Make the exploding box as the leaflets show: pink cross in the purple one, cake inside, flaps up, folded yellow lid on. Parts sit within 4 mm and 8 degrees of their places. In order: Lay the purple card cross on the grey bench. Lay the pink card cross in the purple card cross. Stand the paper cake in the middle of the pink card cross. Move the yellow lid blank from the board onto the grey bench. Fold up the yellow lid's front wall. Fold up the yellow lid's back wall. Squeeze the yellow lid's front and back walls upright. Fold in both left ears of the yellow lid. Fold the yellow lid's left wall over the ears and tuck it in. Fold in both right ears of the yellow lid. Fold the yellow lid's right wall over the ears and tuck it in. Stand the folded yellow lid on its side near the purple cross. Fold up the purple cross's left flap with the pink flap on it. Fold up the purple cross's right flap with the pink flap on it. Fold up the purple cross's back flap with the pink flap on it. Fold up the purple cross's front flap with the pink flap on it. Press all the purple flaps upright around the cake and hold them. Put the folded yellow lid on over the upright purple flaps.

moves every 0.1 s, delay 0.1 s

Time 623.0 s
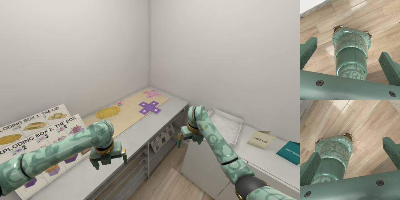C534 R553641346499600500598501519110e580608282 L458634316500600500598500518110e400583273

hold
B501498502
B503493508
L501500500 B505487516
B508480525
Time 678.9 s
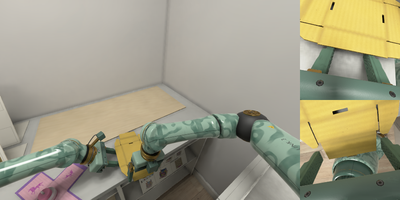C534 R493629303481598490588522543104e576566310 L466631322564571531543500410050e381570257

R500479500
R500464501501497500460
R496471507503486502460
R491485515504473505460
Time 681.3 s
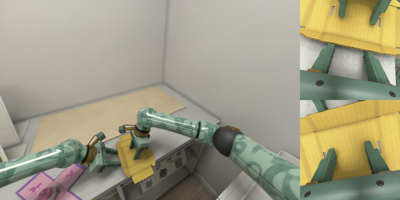C534 R480632328469594485456500590050e564579307 L466631323564571531543500410050e381571257

hold
L504497501497500507500
L507495501494500513500
L509495503494500512500
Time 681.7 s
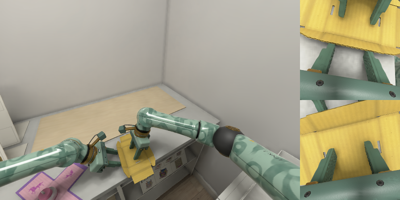C534 R480632328469594485456500590050e564579307 L467631323558576528543500410050e384568262

L509496505495500510500
R501506499 L509498505496500508500
L510498505497500506500
L509500504498500505500
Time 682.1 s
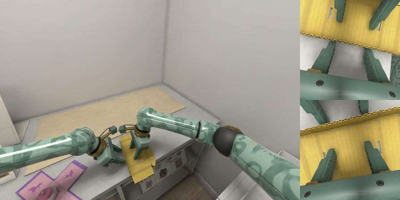C534 R480632328469594485456500590050e564579307 L469629324547585523544500410050e388564268

L507502503498500504500
hold
hold
hold
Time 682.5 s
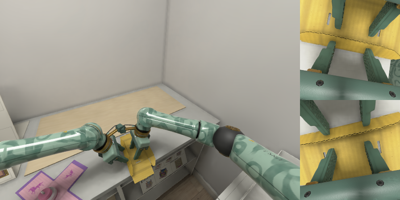C534 R480632328469594485456500590050e564579307 L472629325542588521544500410050e392563272

L500500499499500502500
L495494497496500507500
R501504499 L490488495494500513490
R501493499 L489485495492500516500
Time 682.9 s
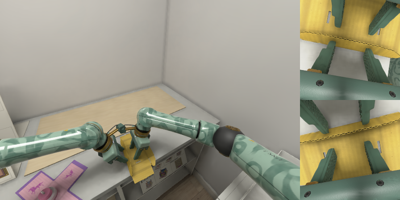C534 R480632328469594485456500590050e564579307 L470628324536592517544500410047e394558275

R504482501499500501500 L490486495492500516500
R518479508497500507500 L494491497492500517500
R533486515494500514500 L498496498492500516500
R541494519492499517500 L500498500495500510500
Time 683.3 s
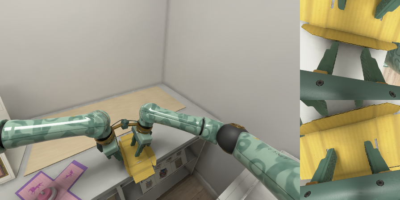C534 R486626330462591482456500590050e574578306 L467623322512599506544500410040e403549282

R542500520491499517500 L500499500498500504500
R540507519491500517500
R537512518492500516500 L500501499
R523509511496500510500 L501506500498500503500
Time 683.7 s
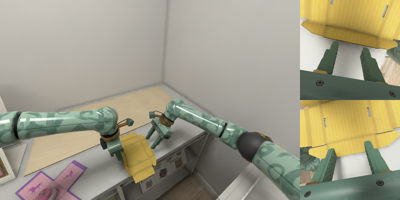C534 R504627339441575470456500590050e585583300 L467623322506600503544500410040e405548283

L500509500497500506500
R500500499 L497508498498500505500
L495506497
L494506496
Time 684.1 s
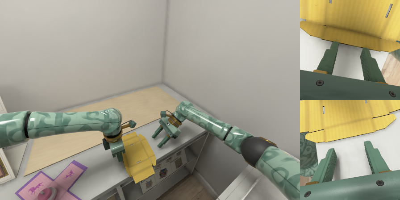C534 R507629341436570469455499590050e585584299 L466626322500600500544500410040e408549285

R498500499 L494506496
R490502495 L496503497
R481504490
R477504488
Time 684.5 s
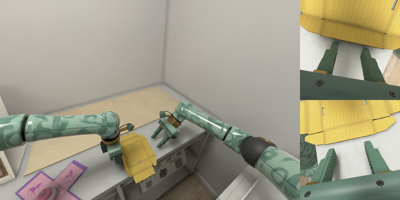C534 R504629340436571469456500590050e583585299 L464628321500600500544500410040e406550284

R478503489 L500498500
R487502493 L503489502502500497500
L508481504504500492510
L519483509506500488500
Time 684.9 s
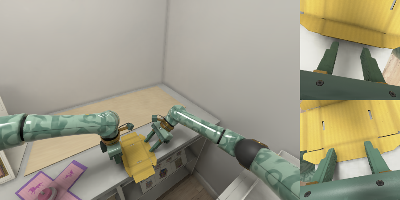C534 R497631336437571469455499590050e581587299 L465625322504600502544500410040e404548283

L530490514507500485500
R501500500499500500500 L535499517507500484500e504514501
L534507516507500485500
L522517509505500490500
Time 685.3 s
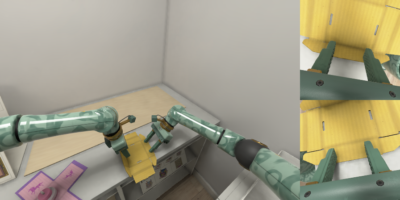C534 R497631336436570468456500590050e580587299 L478622328525596512544500410050e405554283

L507525503
L501525500
L500519499
L500510499
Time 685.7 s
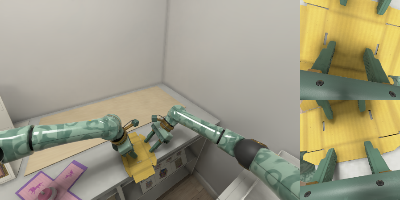C534 R497631336437570468455500590050e581587299 L482631330531594514544499410050e407560282

hold
hold
hold
R497498500504500493500
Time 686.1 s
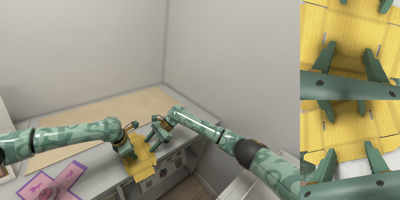C534 R497631336437570468455500590050e580587300 L481632330531594515544500410050e406561283

R495496500507500487500
R493496498506500487500
R492498496504500490500 L500506499
R492499496504500493500
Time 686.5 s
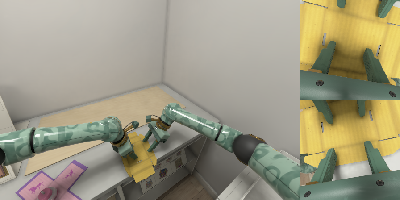C534 R495630336448581474456500590050e579583302 L482632330531594515544500410050e406561283

R492499497504500494500
R493500497503500495500
R495501498502499496500
hold
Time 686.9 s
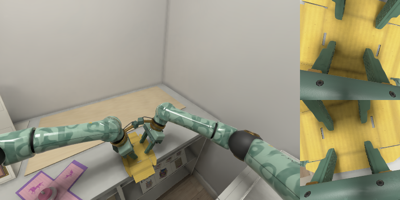C534 R492630334456587479456499590050e576581304 L482632330531594515544500410050e406561283

R499500500500500499500
hold
R501499501
R506494503501500497500
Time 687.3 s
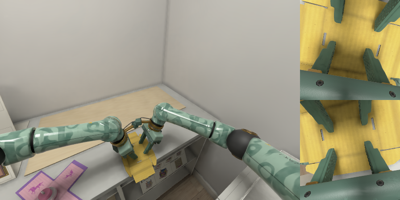C534 R491630334458588479455500589050e575581305 L481632330531594515544500410050e406561283

R511487505502500495500 L499504499
R511480506 L496495497
R510477505 L493486496
R506484502 L496486497
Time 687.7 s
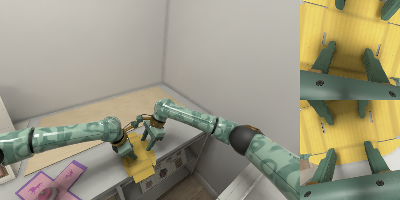C534 R495625335462590481455500589050e577577306 L481631329531594515544500410050e405561282

hold
R500500500 L500500499500500500500
L500500500
R499499498501503499540 L499498499500501500476
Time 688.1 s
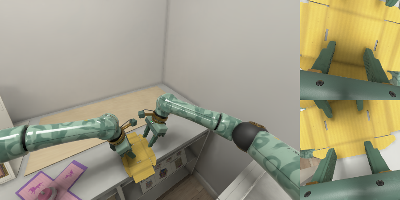C534 R496621336462590481455500589050e578574306 L480628328531594515544500410050e404559281

R497496491503520493540 L497493499500505501500
R495492484504538488540 L494488499500510503500
R490492483506546489529 L493485500500524505500
R485495484508548492500 L493485502500538506500
